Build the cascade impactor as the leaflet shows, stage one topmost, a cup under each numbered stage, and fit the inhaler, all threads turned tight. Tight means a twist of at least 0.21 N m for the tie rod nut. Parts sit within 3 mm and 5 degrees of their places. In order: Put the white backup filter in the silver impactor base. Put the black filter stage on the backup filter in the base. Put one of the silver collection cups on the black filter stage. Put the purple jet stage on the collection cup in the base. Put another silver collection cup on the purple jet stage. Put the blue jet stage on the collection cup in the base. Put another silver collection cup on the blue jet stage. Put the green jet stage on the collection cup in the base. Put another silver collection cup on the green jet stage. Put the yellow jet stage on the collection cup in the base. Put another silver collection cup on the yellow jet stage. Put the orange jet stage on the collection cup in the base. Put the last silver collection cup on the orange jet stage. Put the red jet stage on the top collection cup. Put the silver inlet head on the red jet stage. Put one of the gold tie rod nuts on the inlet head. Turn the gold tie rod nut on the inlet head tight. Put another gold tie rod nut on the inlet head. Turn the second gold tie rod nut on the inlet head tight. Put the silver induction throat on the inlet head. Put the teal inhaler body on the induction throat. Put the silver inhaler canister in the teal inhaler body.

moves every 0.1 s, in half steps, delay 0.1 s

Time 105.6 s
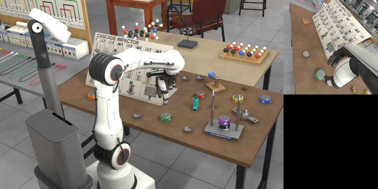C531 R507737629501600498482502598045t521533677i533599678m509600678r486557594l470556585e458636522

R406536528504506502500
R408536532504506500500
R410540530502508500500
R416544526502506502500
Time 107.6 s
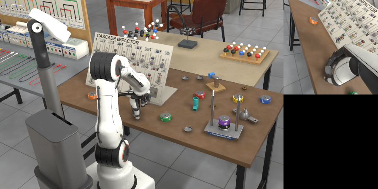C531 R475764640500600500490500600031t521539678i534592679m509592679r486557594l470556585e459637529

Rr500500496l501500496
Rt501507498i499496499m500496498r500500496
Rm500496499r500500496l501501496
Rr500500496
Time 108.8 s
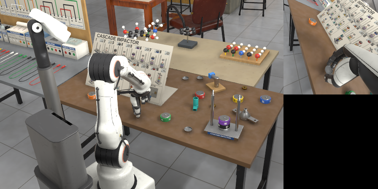C531 R479759639500600500489500599032t521540676i534593678m509593678r486559583l469559575e458636526

R589460484500494502500
R601458483500494500500
R605460483498494500500
R605460483498494500500
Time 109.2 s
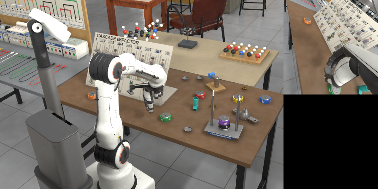C531 R499750635499600501485499599032t521540676i534593678m509593678r486559583l469559575e461636527

R607462485498494498500
R607468483498492498500
R607474483498494500500
R609476485498494500500
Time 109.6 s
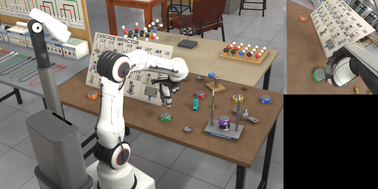C531 R523743632499600501480499598032t521540676i534593678m509593678r486559583l469559575e469638532

R609480485498494500500
R609482485500496498500
R609482487500496498500
R607482489498496498500
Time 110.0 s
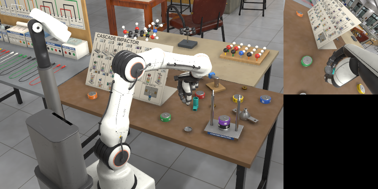C531 R547739629499600500476499597032t521540676i534593678m509593678r486559583l469559575e482643539

R607482487498496498500
R606480479500496500500
R596482466500496500500
R588486450500496498500
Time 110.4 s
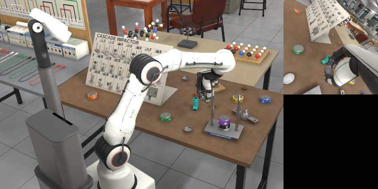C531 R570735624499600500472500596032t521540676i534593678m509593678r486559583l469559575e497651543

R569492428
R550500407
R533510402500498500500
R524522407
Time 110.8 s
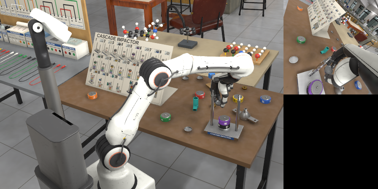C531 R582735606499600501470499596032t521540676i534593678m509593678r486559583l469559575e503652538

R514528435
R506528466
R501516488
R498504498
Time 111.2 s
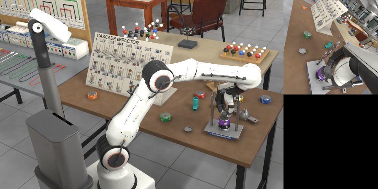C531 R585741597499600501470499595032t521540676i534593678m509593678r486559583l469559575e505653535

R496498500
hold
hold
hold
R498504498
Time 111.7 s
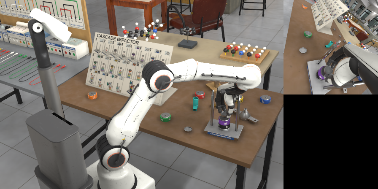C531 R584741597499600500470500595032t521540676i534593678m509593678r486559583l469559575e504653535

R496510498498502498500
R496512498
R496506500
R500504498
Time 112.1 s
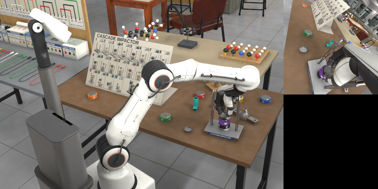C531 R584743597500600499471501596032t521540676i534593678m509593678r486559583l469559575e504652535

R500504498
hold
hold
hold
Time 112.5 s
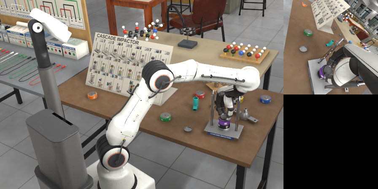C531 R584744596500600499471501596032t521540676i534593678m509593678r486559583l469559575e504653535

Rt500503500i500498500m500498500
R498496500t500499500i500499500m500499500
Ri500501500m500501500
R498490500t500499500i500502500m500502500
R498462498t500499500i500503500m500503500
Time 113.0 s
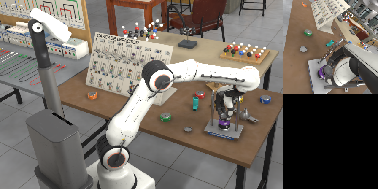C531 R584742596500600499471501596035t521538677i534595678m509595678r486559583l469559575e504653535

R500428498502502500500t500501500i500499500m500500499
R506402498502512500500t500495500i500505500m500505500r500499503l500499502
R512392497500520500500t500490500i500510500m500510500r500500505l500500504
R518392497500524500500t500487500i500513500m500513500r500500505l501498507
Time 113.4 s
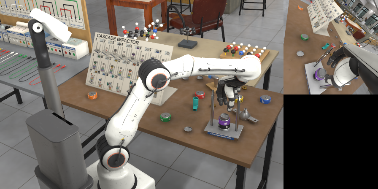C531 R586724596500600500479500598044t521534677i534599678m509600678r486558586l469558577e500650533

R526396498500526500500r500501505l501498505
R538416499500524500500r500500503l501498504
R550442499500520500500r500500503
R562476500500520500500l501500502
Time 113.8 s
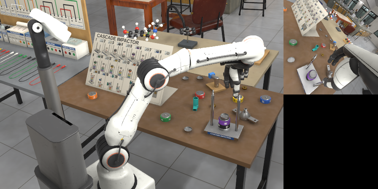C531 R594706596500600500497500600062t521525677i534608678m509608678r486559591l469556583e502651533

R566512500500520500500r500499502l501500501
R560550500500520498500
R552580501500522498500r500499502
R542598501500522498500
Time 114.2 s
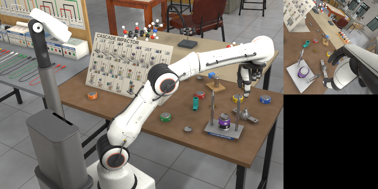C531 R607714597499600499512501599063t521524677i534608678m509608678r486558593l470556584e510657534

R536608500500522496500r500499501
R530608502500522496500
R528608502500522496500
R524590502502516496500
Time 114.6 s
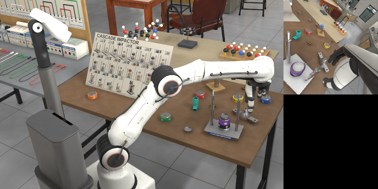C531 R615738597499600499529501596063t521524677i534608678m509608678r486557594l470556584e513659535

R516566501502508496500
R508538501
hold
hold
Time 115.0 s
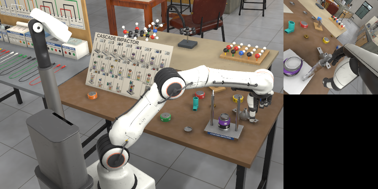C531 R618747597500600500532500595063t521524677i534608678m509608678r486557594l470556584e515661536

hold
hold
R498492500
R498482500e500484500
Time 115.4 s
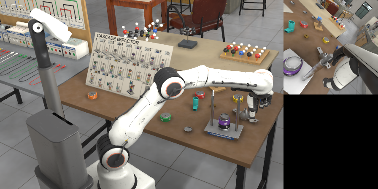C531 R618746597500600500532500595063t521524677i534608678m509608678r486557594l470556584e514661536

R498470498e502470500
R498462498e502460500
R498454500e500460500
R498444500e498458500
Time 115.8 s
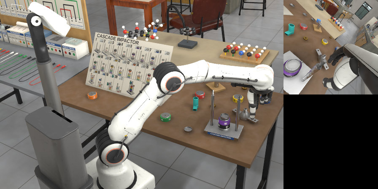C531 R618737597500600500532500595063t521524677i534608678m509608678r486557594l470556584e514653536

R498448500e500460500
R498456498e502462500
R498464500e502462502
R498460500e502460502
